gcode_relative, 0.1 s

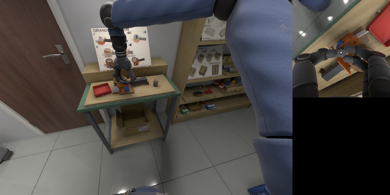R 698 163 91, 0 0 -100, 42 91 0, 17, tips 0 -23 158, 15 16 160, -15 16 160. Base. Camera 140 2 451, 75 3 -66, 4 -100 0

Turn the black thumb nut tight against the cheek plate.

G91 G1 X0.0 Y0.0 Z0.0 A0.1 B0.0 C-8.7 S1.8
